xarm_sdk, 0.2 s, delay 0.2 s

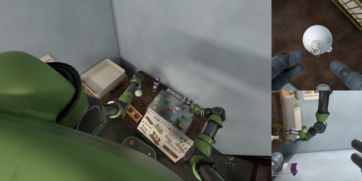R 540 -106 333, -1 100 2, -2 -2 100, 103, tips 0 -61 145, 12 59 147, -12 60 146. L 625 304 138, -1 -7 -100, 86 51 -4, 40, tips 0 29 145, 12 -28 146, -12 -27 147. Base. Camera 92 32 1043, 45 26 -86, 50 -87 0
right.set_servo_cartesian([540.0, -106.1, 333.1, 88.6, 1.1, -179.6])
right.set_gripper_position(698)
right.move_thumb(0.0, -61.0, 145.3)
right.move_index(11.5, 59.5, 146.8)
right.move_middle(-11.5, 59.6, 146.4)
left.set_servo_cartesian([624.9, 304.2, 137.8, -177.5, 2.9, 121.1])
left.set_gripper_position(267)
left.move_thumb(0.0, 28.9, 145.0)
left.move_index(11.5, -28.0, 146.1)
left.move_middle(-11.5, -27.4, 146.6)
base.move(0.0, 0.0, 0.0)

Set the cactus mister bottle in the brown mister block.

right.set_servo_cartesian([540.4, -105.8, 332.9, 88.7, 1.0, -179.6])
right.set_gripper_position(705)
right.move_thumb(0.0, -61.3, 145.2)
right.move_index(11.5, 59.9, 146.7)
right.move_middle(-11.5, 60.0, 146.4)
left.set_servo_cartesian([625.2, 304.4, 137.6, -177.5, 2.9, 121.1])
left.set_gripper_position(268)
left.move_thumb(0.0, 29.0, 144.9)
left.move_index(11.5, -28.1, 146.0)
left.move_middle(-11.5, -27.9, 145.8)
base.move(51.0, 44.0, -1.3)
